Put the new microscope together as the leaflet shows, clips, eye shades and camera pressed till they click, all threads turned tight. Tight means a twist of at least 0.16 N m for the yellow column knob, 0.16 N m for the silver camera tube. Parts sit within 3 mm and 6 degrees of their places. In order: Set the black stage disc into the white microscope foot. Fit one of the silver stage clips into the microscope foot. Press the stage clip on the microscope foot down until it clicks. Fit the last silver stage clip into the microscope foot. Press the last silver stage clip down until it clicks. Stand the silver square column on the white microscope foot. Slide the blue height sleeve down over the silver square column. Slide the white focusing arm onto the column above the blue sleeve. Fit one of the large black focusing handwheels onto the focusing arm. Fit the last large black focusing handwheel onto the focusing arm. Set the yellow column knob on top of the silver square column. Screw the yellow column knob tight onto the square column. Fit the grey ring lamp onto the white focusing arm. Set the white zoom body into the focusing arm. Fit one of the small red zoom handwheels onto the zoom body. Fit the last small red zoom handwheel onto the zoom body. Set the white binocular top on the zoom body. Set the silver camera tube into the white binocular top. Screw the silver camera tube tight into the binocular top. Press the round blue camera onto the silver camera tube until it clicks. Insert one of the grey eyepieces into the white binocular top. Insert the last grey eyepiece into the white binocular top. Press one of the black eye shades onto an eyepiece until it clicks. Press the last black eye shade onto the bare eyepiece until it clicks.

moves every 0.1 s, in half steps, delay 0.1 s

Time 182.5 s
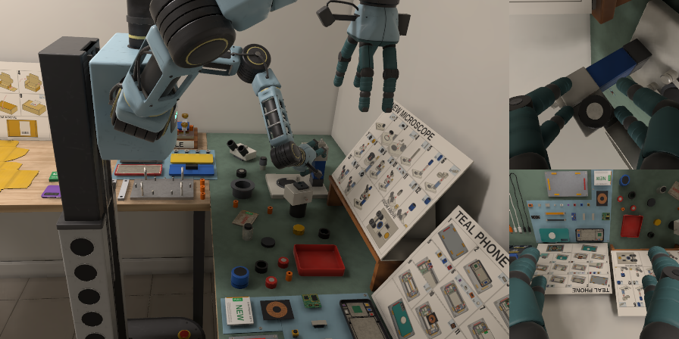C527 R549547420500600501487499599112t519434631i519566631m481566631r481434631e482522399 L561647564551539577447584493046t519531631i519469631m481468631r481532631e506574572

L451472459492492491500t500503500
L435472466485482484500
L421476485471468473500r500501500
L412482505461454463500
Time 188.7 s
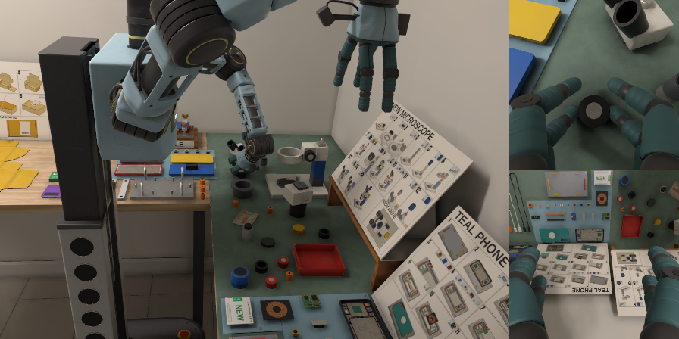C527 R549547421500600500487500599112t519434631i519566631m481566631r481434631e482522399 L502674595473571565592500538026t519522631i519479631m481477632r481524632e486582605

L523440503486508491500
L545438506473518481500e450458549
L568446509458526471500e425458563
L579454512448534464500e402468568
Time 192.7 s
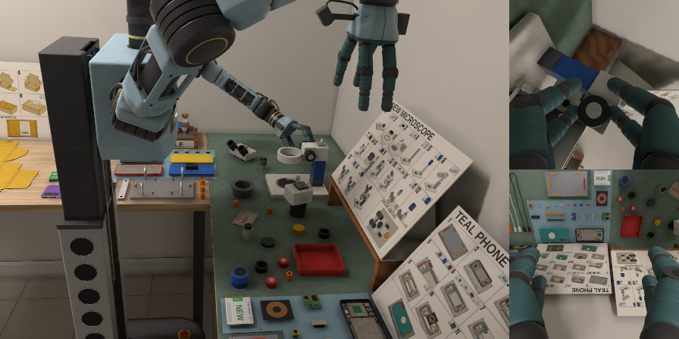C527 R549546421500600500487500599112t519434631i519566631m481566631r481434631e482522399 L558647591569534437547412504026t519521631i519479631m481476632r481523632e455586621

L499500487
L500500489
L500500489
L502500487
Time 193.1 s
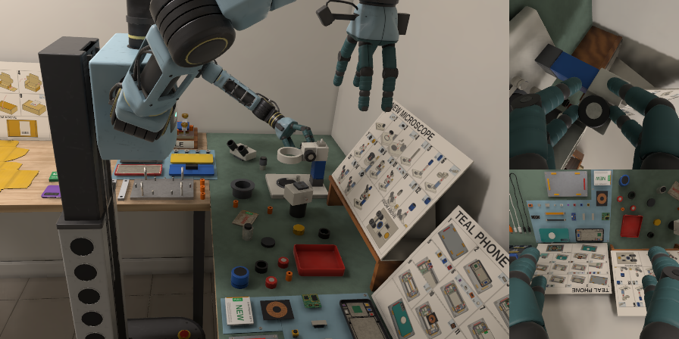C527 R549546421500600500487500599112t519434631i519566631m481566631r481434631e482522399 L558647589569534437547412504026t519521631i519479631m481477632r481524632e455586621

L500498486
L499498487
L499500490
L499500493
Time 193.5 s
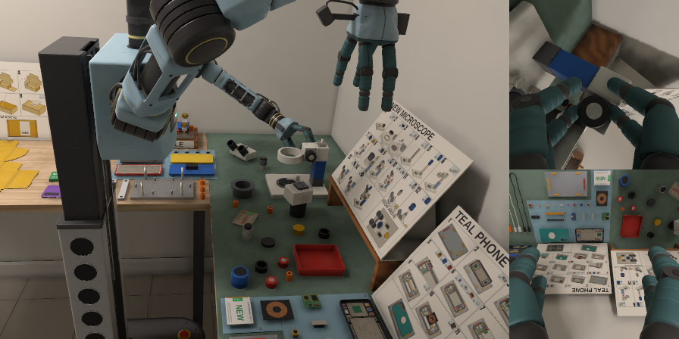C527 R549546421500600500487500599112t519434631i519566631m481566631r481434631e482522399 L558647588569534437547412504026t519521631i519479631m481477632r481524632e455586621

L499498499
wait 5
L500500497m500502499r500498499
Lm500501500r500499500
Lt500501500i500499500m500499500r500501500
Lt500504500i500496500m500497500r500503500
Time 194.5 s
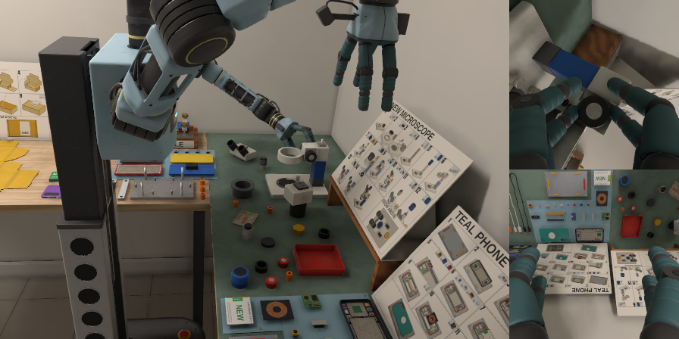C527 R549546421500600500487500599112t519434631i519566631m481566631r481434631e482522399 L558647588569534437547412504026t519521631i519479631m481476632r481525632e455586621

Lt500506500i500494500m500495500r500505500
Lt500509500i500490500m500491499r500509499
Lm500494499r500509499
Lr500506499
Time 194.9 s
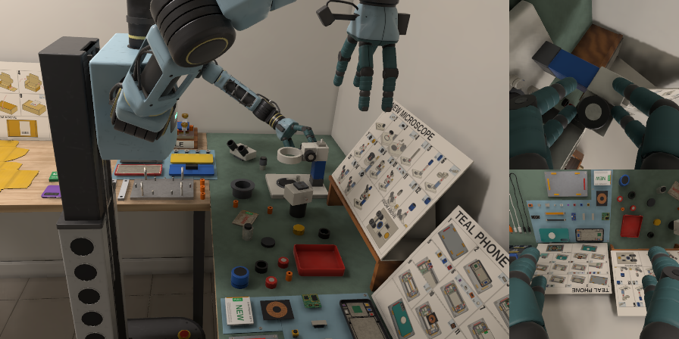C527 R549546421500600500488500599112t519434631i519566631m481566631r481434631e482522399 L559647587569534437547412504040t519529631i519472631m481470632r481530631e455587621

Lr500502500
Lr500499500
Lm500501500r500498500
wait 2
L480490517r500499500
L463480531
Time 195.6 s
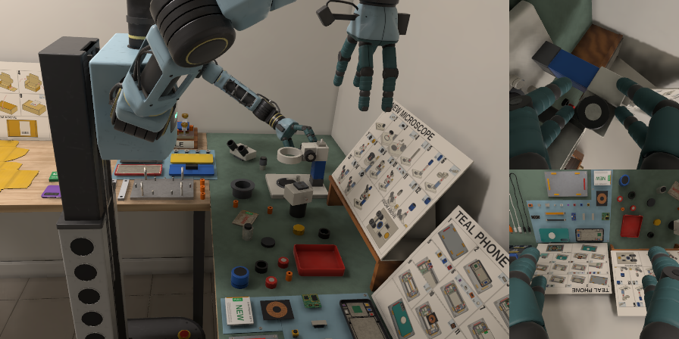C527 R549546421500600500487500599112t519434631i519566631m481566631r481434631e482522399 L559647587569534437547412504047t519531631i519469631m481468631r481532631e455587621

L453460535509502497500
L455438525517506494500
L469412494535516488500
L479396459552526482500
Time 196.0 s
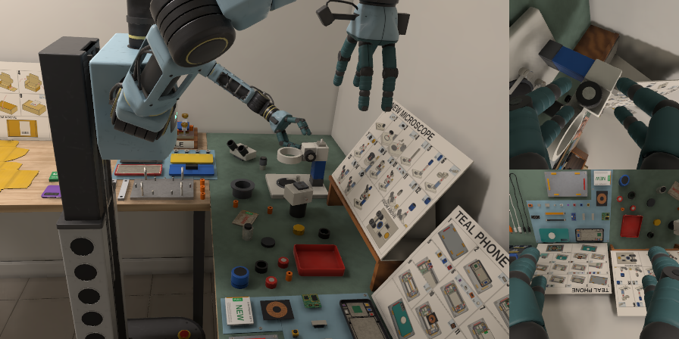C527 R549546421500600500487500599112t519434631i519566631m481566631r481434631e482522399 L552640592569537438546411499047t519531631i519469631m481468631r481532631e449582623

L489404421568534478500
L492424395574540475500
L494448383578544474500
L495466381577548475500
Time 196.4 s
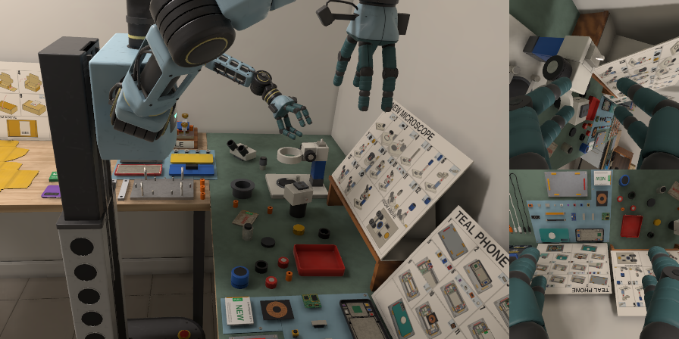C527 R549546421500600500488500599112t519434631i519566631m481566631r481434631e482522399 L550627580562552441533415459047t519531631i519468631m481469631r481532631e443575625

L495480384575552477500
L497488388574556478500
L497492391572560479500e584496482
L497494394569562482500e595492474
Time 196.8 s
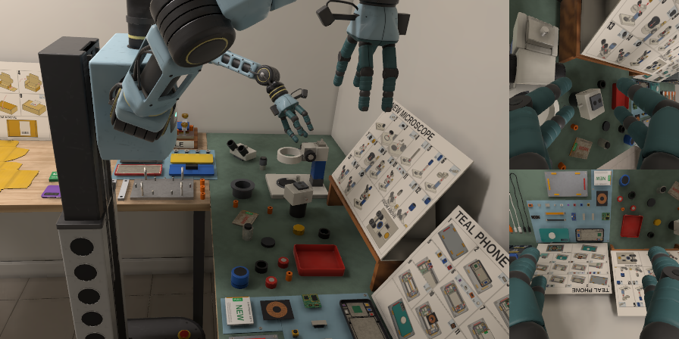C527 R549546421500600500487500599112t519434631i519566631m481566631r481434631e482522399 L549624560552569451501441419047t519531631i519468631m481469631r481532631e454574623

L495496395567564485500
L495496395565568489500
L495496395564570491500
L495496395559574492500
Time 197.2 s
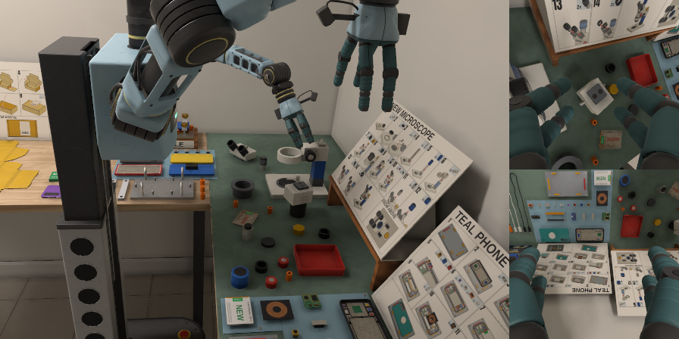C527 R549546421500600500487500599112t519434631i519566631m481566631r481434631e482522399 L549624545543581460471471409047t519531631i519468631m481469631r481532631e466573619

L494498394555576496500
L494504394552578499500
L494516394549580502500e604476392
L494532400547580505500
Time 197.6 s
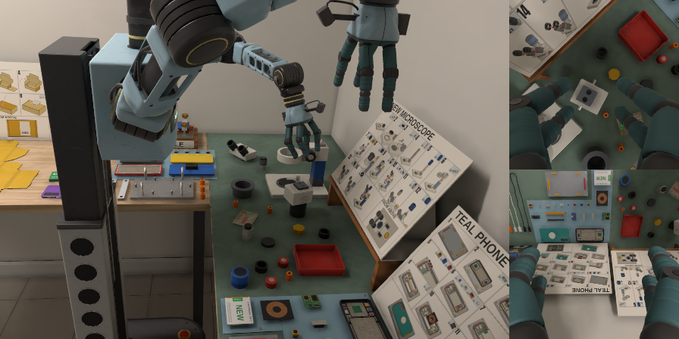C527 R549546421500600500487500599112t519434631i519566631m481566631r481434631e482522399 L548625528529591472434498425047t519531631i519468631m481469631r481532631e485570608

L494556411544582507500
L495580424541584510500
L496606442538586513500
L498624458534584514500
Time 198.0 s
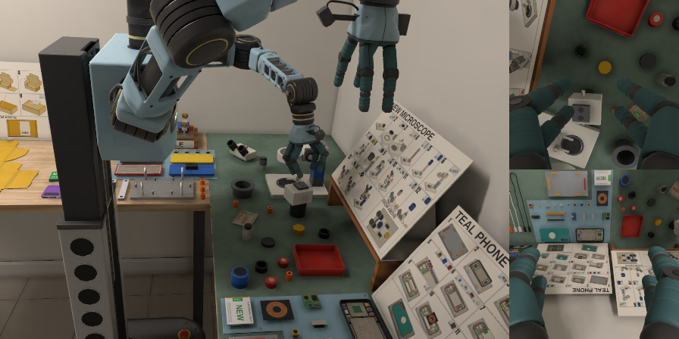C527 R549547420500600500487500599112t519434631i519566631m481566631r481434631e482522399 L548634514514598486407508463047t519531631i519468631m481469631r481532631e499569590

L497630472528576514500
L496624479521564513500
L496608487513546510500
L497586494508528506500
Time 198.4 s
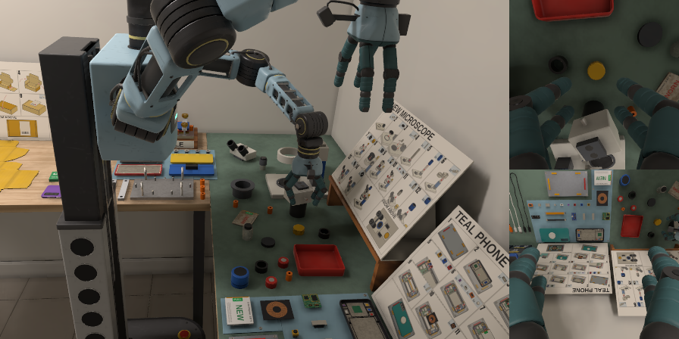C527 R549547420500600500487500599112t519434631i519566631m481566631r481434631e482522399 L548655509502600498400502505047t519531631i519468631m481469631r481532631e505577573

L497556500
hold
hold
hold
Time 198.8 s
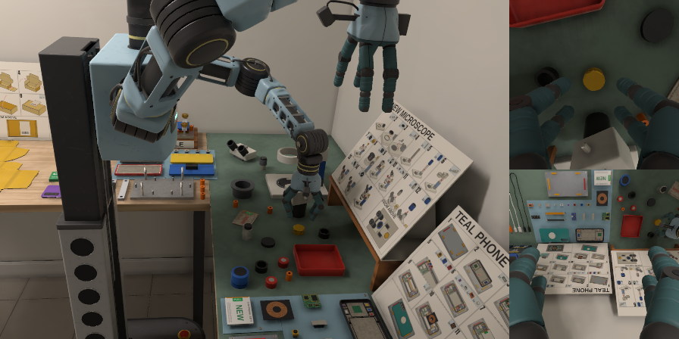C527 R549547420500600501487499599112t519434631i519566631m481566631r481434631e482522399 L548664509500600501401499513047t519531631i519468631m481469631r481532631e505583567

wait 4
L497498503
hold
hold
L497520503t500495500i500505500m500505500r500495500
L499540501
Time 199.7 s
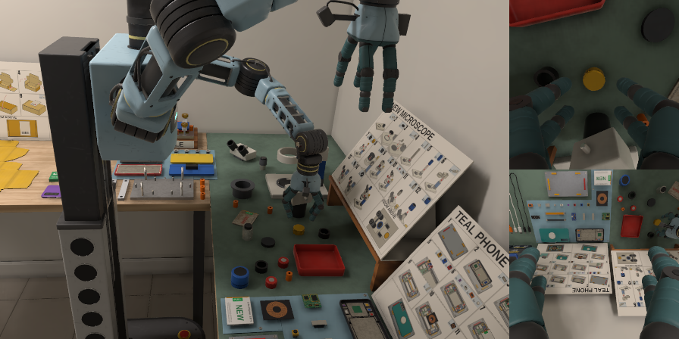C527 R549547420500600501487499599112t519434631i519566631m481566631r481434631e482522399 L548664509500600500401500513047t519531631i519468631m481469631r481532631e505583568

L499554501t500495500m500505500r500495500
L497554500t500497499i500504499m500505499r500496499
L496548501t500492498i500511497m500512497r500489497
L497540503499500499500t500499500i500501500m500501500r500499500
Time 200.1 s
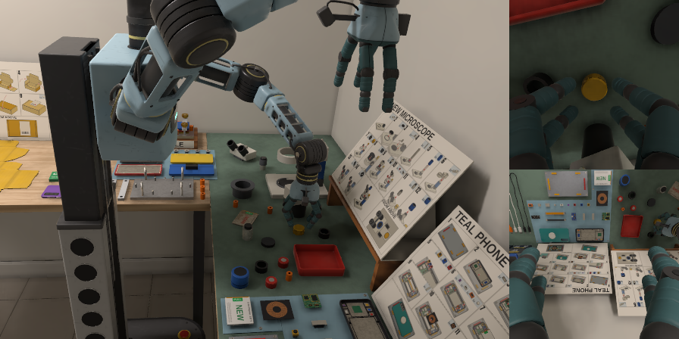C527 R549547420500600501487499599112t519434631i519566631m481566631r481434631e482522399 L548672509499600500401499513036t519526631i519474631m481474631r481526631e505587565

L497530503t500501501
L499522501m500495501
hold
L496506501t500501500
